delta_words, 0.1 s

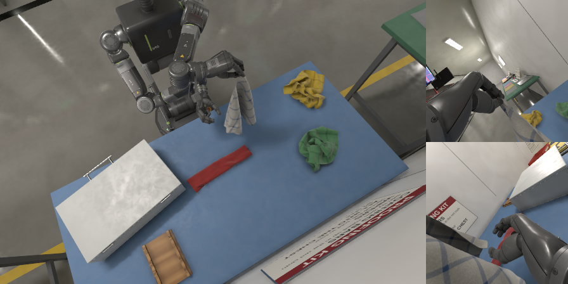R -53 996 539, 76 12 -64, -64 0 -77, 33, tips 15 24 124, 24 71 125, 6 71 125, -10 40 66, -21 39 59. L 55 707 554, 69 70 20, -67 72 -19, 0, tips 15 -42 124, 24 -49 125, 6 -46 125, -10 -43 56, -22 -42 51. Base. Camera 2019, -6 92 38, 100 6 0

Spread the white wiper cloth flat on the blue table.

R right 13 down 2 near 16 tipnear 1 ccw 2 open 1t500499500i500500500m500500500r500500501l500500500 L right 0 tipaway 0t503473487i494516493m498512493r500500500l500500500 B500500500
